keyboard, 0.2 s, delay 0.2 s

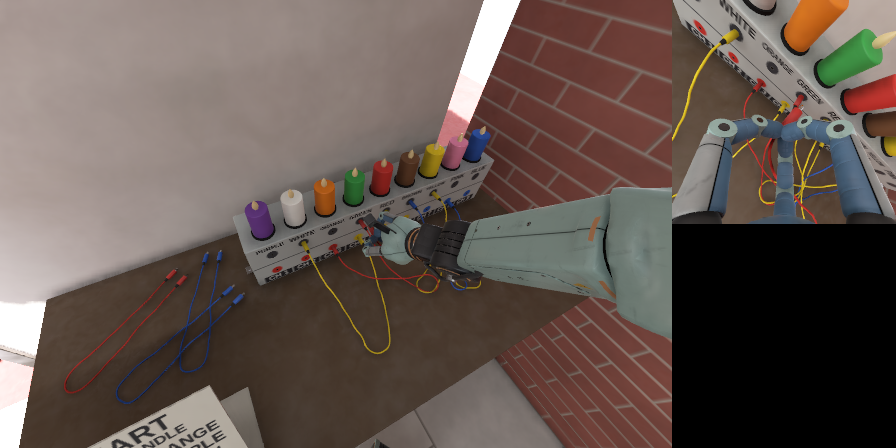R 93 513 379, -37 69 62, 79 -12 61, 0, tips 0 -9 134, 5 2 131, -7 6 134. Base. Head 30 51. Camera 714, 0 78 63, 100 0 0

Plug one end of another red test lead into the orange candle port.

> a24 f24 w9 q2 l1 z13
